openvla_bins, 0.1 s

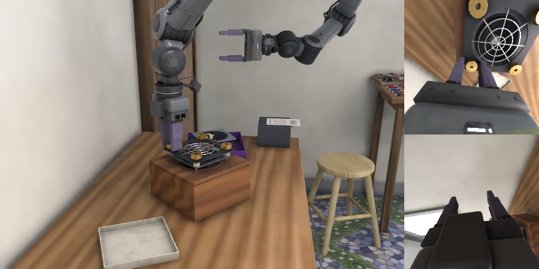R 68 -286 1319, -100 4 -6, 2 95 32, 70. L -77 21 1035, 2 94 33, 57 26 -78, 35. Base. Camera 508, -2 -94 -33

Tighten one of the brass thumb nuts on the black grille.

128 128 128 128 128 128 189 128 128 128 128 128 128 94 128 128 128
